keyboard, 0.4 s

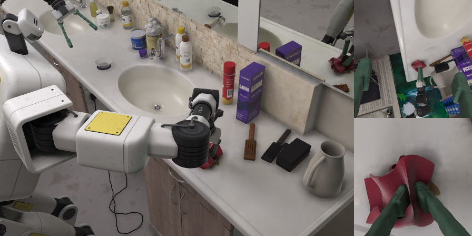R 95 1061 1082, 12 96 23, 89 0 -46, 8. L -460 780 1573, 57 71 -42, 80 -37 46, 124. Camera 1953, -2 63 78, 100 4 0

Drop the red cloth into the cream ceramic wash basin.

R> w13 x3
